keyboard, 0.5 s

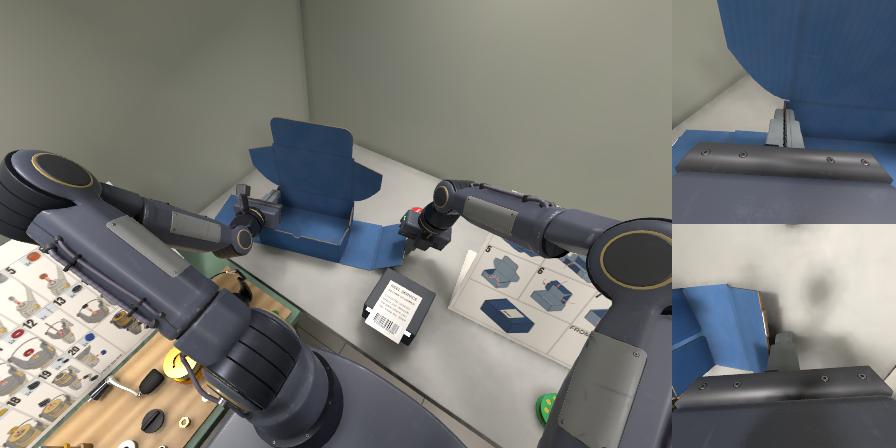R 184 640 416, -25 96 7, 93 26 -27, 0. L -170 590 564, 26 30 92, 96 1 -27, 2. Base. Head 33 52. Camera 666, 0 79 62, 100 0 0

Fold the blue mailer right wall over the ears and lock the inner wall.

R> a36 r13 w10 i1 j3 L> x2
